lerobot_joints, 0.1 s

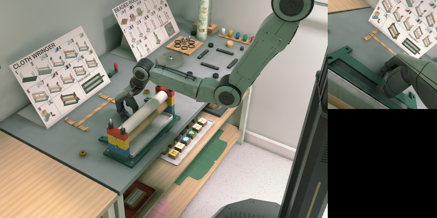R joints 10 17 81 -5 -75 11, 637 -91 26, -22 8 -97, 91 -34 -23, 25, tips 20 33 149, 31 77 151, 8 77 151, -13 49 80. Torso joints 731. Base. Camera 206 1189 1119, 17 -77 -62, -98 -22 0
{"j1.pos": 9.8, "j2.pos": 16.8, "j3.pos": 81.3, "j4.pos": -4.6, "j5.pos": -75.1, "j6.pos": 10.9, "grip.pos": 22, "thumb_x.pos": 19.9, "thumb_y.pos": 32.8, "thumb_z.pos": 149.2, "index_x.pos": 31.1, "index_y.pos": 77.2, "index_z.pos": 150.6, "middle_x.pos": 8.4, "middle_y.pos": 77.1, "middle_z.pos": 150.8, "ring_x.pos": -13.3, "ring_y.pos": 48.9, "ring_z.pos": 80.2, "t1.pos": 731.3, "forward.pos": 0.0, "left.pos": 0.0, "turn_left.pos": 0.0}

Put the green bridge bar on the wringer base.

{"j1.pos": 9.8, "j2.pos": 16.7, "j3.pos": 81.4, "j4.pos": -4.7, "j5.pos": -75.0, "j6.pos": 10.9, "grip.pos": 7, "thumb_x.pos": 21.8, "thumb_y.pos": 54.7, "thumb_z.pos": 142.2, "index_x.pos": 29.1, "index_y.pos": 65.2, "index_z.pos": 146.6, "middle_x.pos": 7.4, "middle_y.pos": 68.0, "middle_z.pos": 145.8, "ring_x.pos": -13.3, "ring_y.pos": 48.9, "ring_z.pos": 76.2, "t1.pos": 731.2, "forward.pos": 0.1, "left.pos": 0.0, "turn_left.pos": 0.0}
